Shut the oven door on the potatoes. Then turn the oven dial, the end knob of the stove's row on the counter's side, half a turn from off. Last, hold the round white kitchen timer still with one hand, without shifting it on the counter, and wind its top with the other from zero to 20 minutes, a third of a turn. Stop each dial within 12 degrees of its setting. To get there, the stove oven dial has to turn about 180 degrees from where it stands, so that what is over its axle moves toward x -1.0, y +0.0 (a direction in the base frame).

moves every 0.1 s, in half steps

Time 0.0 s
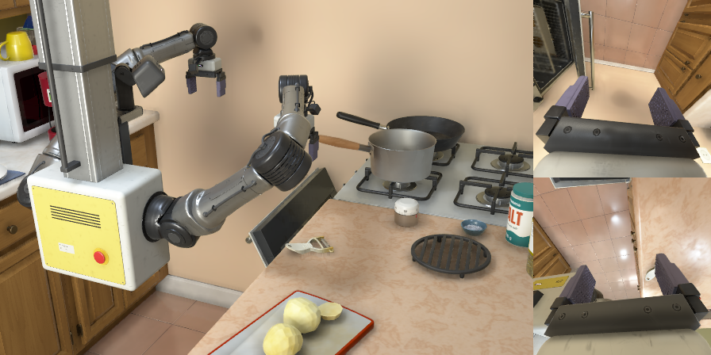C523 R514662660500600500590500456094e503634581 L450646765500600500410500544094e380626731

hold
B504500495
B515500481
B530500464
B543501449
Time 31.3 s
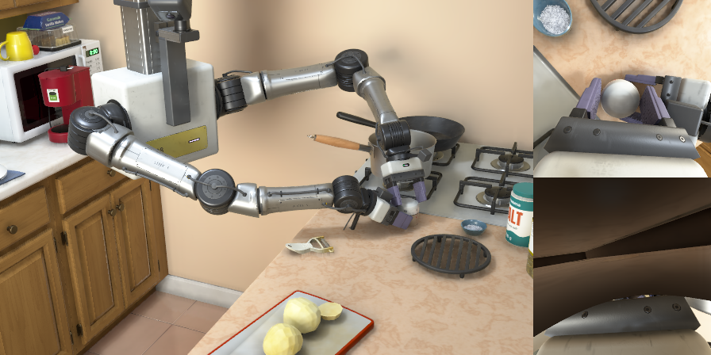C523 R583700642583550525471500596061e463674634 L587689640516584449405500470061e562624739

hold
L498500499500504500500
L498500499500508500500
L498500499500514500500
L498500499500520500500
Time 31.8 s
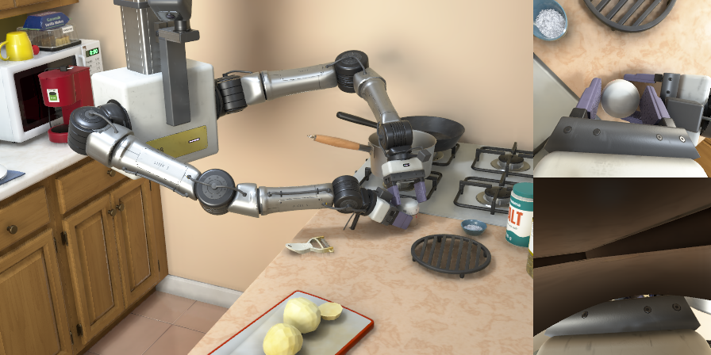C523 R583700642583550525471500596061e463674634 L587689640512585448403500478061e562625739

L496500500500528500500
L496500500500534500500
L496500500500536500500
L496500500500538500500
L496500500500538500500
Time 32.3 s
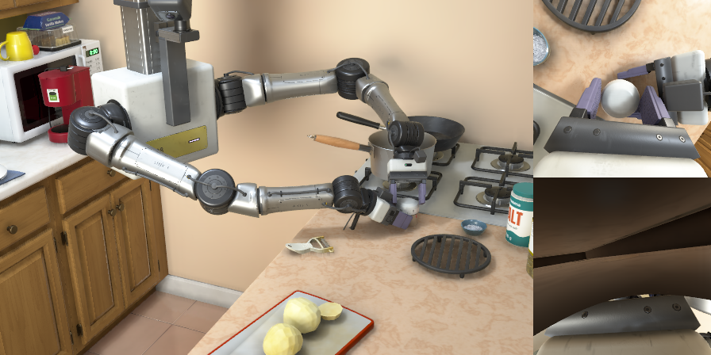C523 R583700642583551525471500596061e463674634 L586689640494585447401500510061e563631740

L496500500498538499500
R500500500 L496500500500538500500
L496500500500538500500
L496500500500538500500
L496500500500538500500
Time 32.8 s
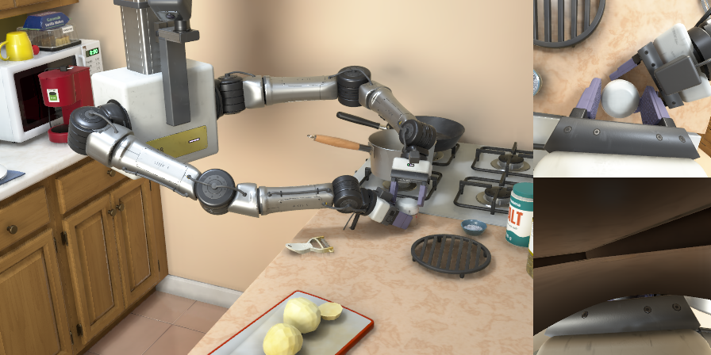C523 R583700642583551525471500596061e463674634 L584689640476584452410500544061e563636737

L496500500500538500500e497502474
Re501500503 L496500503500538500500
L496500503500538500500
L496500503500538500500
L496502503500538500500
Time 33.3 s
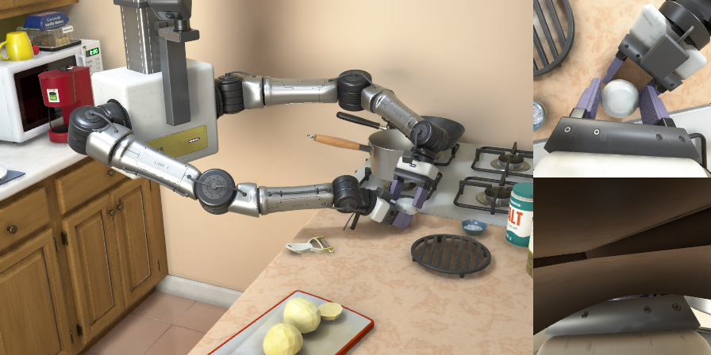C523 R583700642583551525471500596061e463674634 L583689641461584463432500573061e562637729

L496500503500538500500
L496500503500538500500
L497500501501538498500
L499500502500538500500
L498500504500538500500
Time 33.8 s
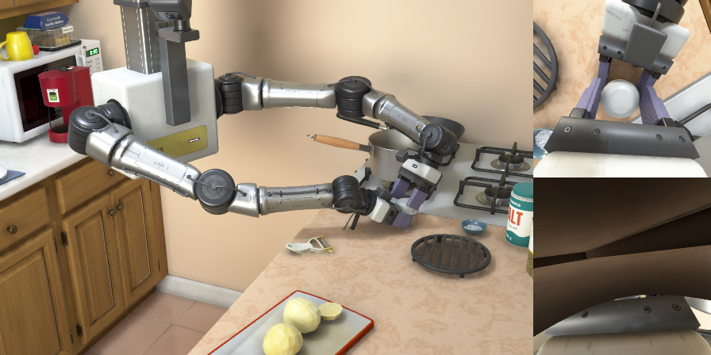C523 R583700642583551525471500596061e463674634 L583689642450584480462500592061e561639719

L498500504500538500500
L498500504500538500500
L498500504500538500500
L501500503500538500500
L501500503501538498500
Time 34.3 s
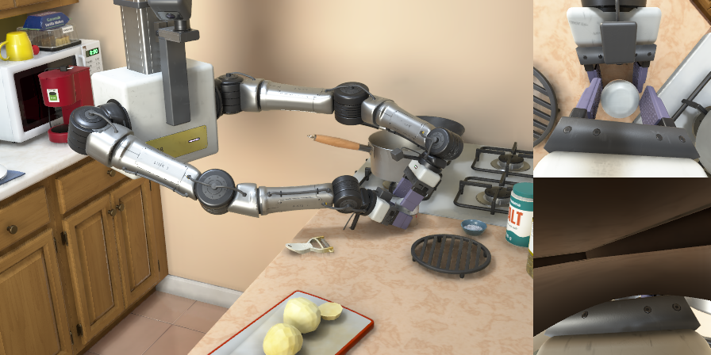C523 R583700642583550525471500596061e463674634 L583689643446584499497500600061e557641708

L501500503499536497500
L500500504500534500500
L501500503500532500500
L501500503500524500500
L502500501500516500500
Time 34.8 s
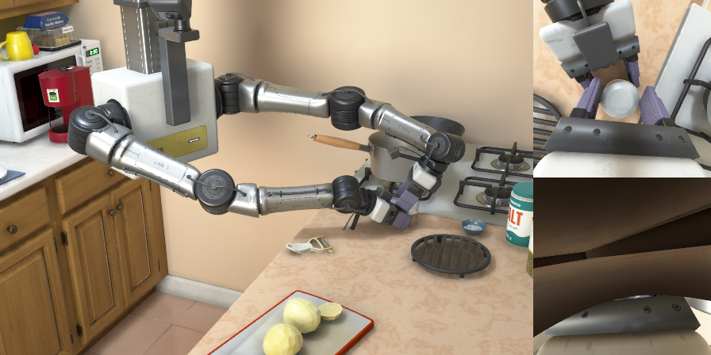C523 R583700642583550525471500596061e463674634 L583689644448584513524500597061e554641699

L502500501500510500500
hold
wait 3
R501500503500500500513 L500500500500500500510
L500500500500500500509
hold
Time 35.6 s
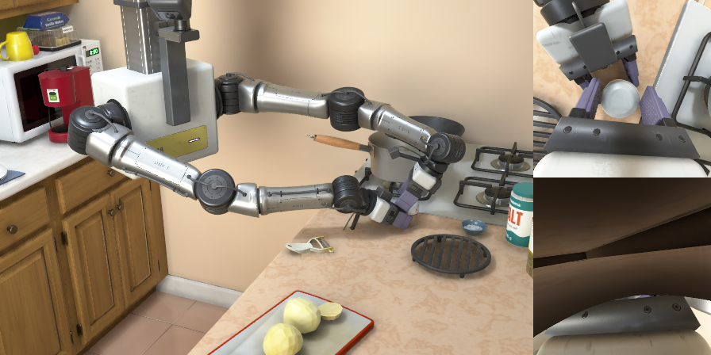C523 R583700642583550525471500596061e463674635 L583689644448584515528500596067e553642698

hold
R500500500
hold
hold
hold
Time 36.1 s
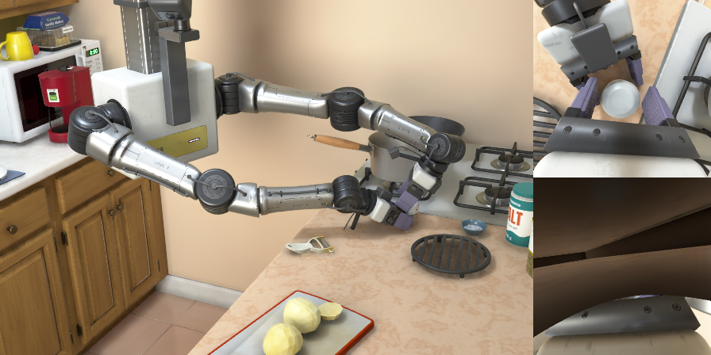C523 R583700642583550525471500596074e463674635 L583689644448584515527500596070e553641698

R498498499
R496496498 L500496500
R490488497 L500488500
R480478495 L500478500
R468468488 L500470500
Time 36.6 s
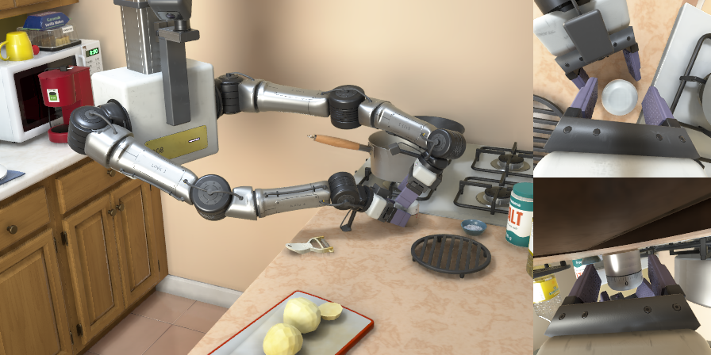C523 R580697641583550525471500596074e461676631 L583686644448584515527500596070e553640698

R453458486 L501462498
R445456484e456520436 L503456499
R444454483 L502456501
R453460486 L502464501
R469472491e479516483 L502476501
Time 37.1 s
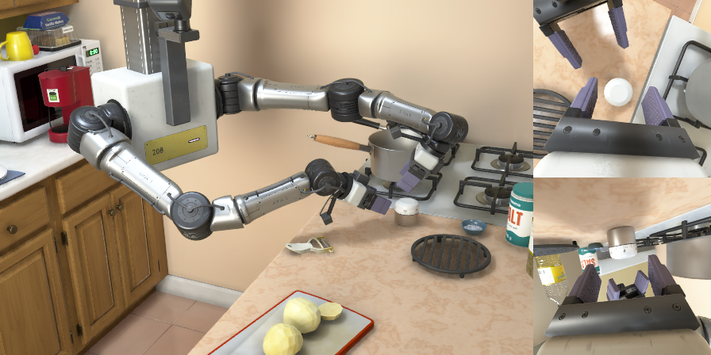C523 R567686637583550525471500596074e450681616 L583676644448584515527500596070e553635698

R483484494e489516499 L502488501
hold
R498500499 L500498500
hold
hold
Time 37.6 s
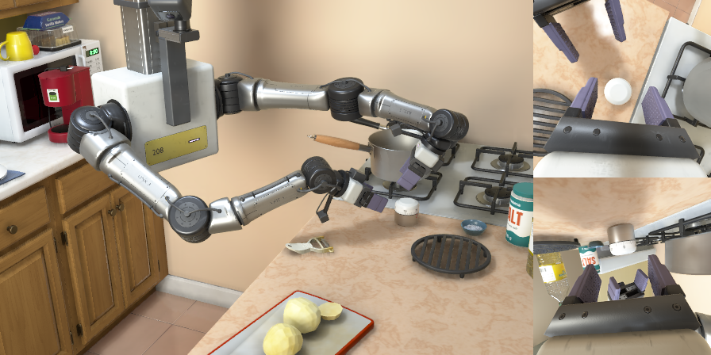C523 R565684636583550525471500596074e449683616 L583674644448584515527500596070e553634698

hold
hold
hold
hold
hold
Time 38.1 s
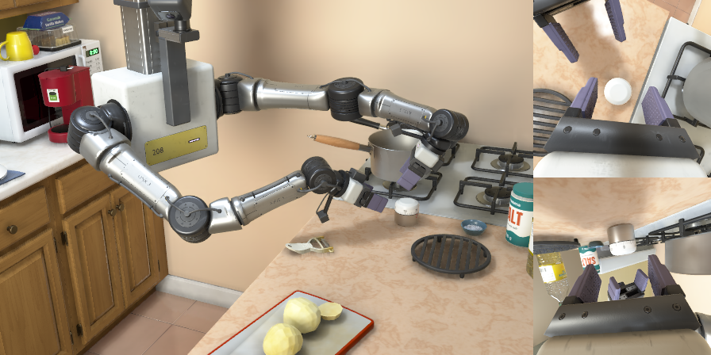C523 R565684636583550525471500596074e449683616 L583674644448584515527500596070e553634698

hold
hold
hold
hold
hold
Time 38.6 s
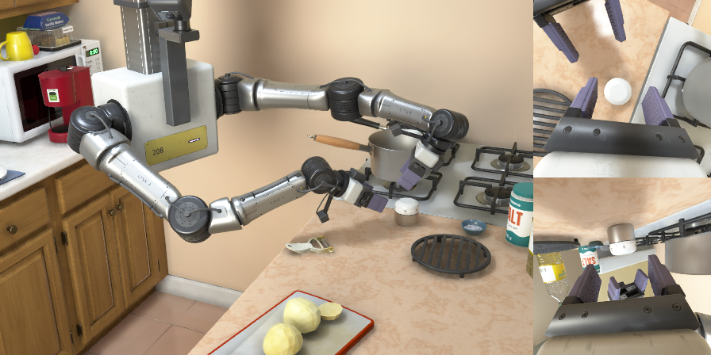C523 R565684636583550525471500596074e449683616 L583674644448584515527500596070e553634698

hold
hold
hold
hold
hold
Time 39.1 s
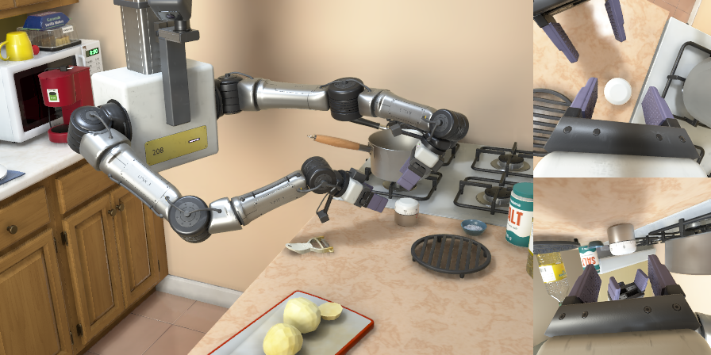C523 R565684636583550525471500596074e449683616 L583674644448584515527500596070e553634698

done
